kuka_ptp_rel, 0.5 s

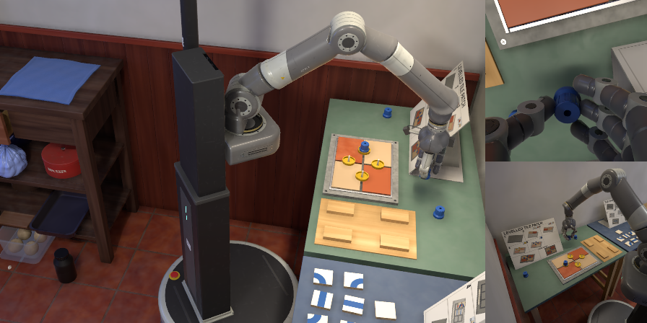R joints 33 45 6 86 -21 57 -79, 611 -301 104, 1 0 -100, 78 62 0, 26, tips 0 -24 176, 30 16 177, 0 25 178, -30 17 177. Torso joints 824. Base. Camera -595 -1475 1390, 31 71 -63, 92 -40 1

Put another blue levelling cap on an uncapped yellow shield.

PTP_REL {A1 5.36, A2 -6.05, A3 12.84, A4 14.33, A5 -9.34, A6 -6.60, A7 -39.16}
GRIP(9.0)
SET_thumb({thumb_x 0.0, thumb_y 8.0, thumb_z -3.6})
SET_index({index_x 0.0, index_y -3.4, index_z -1.3})
SET_middle({middle_x 0.0, middle_y -4.3, middle_z -1.6})
SET_ring({ring_x 0.0, ring_y -3.9, ring_z -1.1})
